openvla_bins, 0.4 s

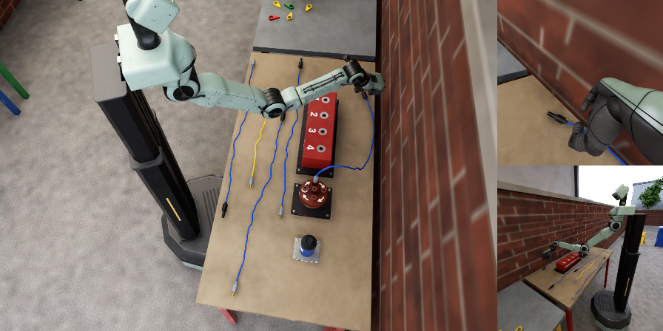R 532 -341 1727, 2 28 96, 99 -17 3, 15, tips 22 32 129, 23 80 130, 8 53 89, -14 48 80. Base. Camera 2345, -6 -48 -88

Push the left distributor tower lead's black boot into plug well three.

152 145 142 122 132 132 33 128 128 128 128 128 128 128 128 128 128 128 128 128 128 128
